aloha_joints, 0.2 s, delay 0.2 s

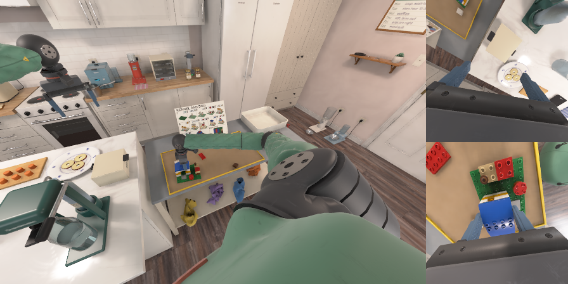R joints 32 53 -52 107 56 -88 -15, 668 -339 91, 0 -1 -100, -86 51 -1, 63. L joints 98 18 -89 76 -84 95 -122, 900 -36 533, 0 0 -100, 0 100 0, 110. Torso joints 862. Camera 126 -63 846, 52 -51 -69, -70 -71 1
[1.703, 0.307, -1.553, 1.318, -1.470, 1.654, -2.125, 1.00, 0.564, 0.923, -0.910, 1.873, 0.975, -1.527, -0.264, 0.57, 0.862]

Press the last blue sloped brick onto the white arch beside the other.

[1.703, 0.305, -1.553, 1.315, -1.470, 1.655, -2.126, 1.00, 0.551, 0.919, -0.915, 1.854, 0.966, -1.506, -0.273, 0.48, 0.862]
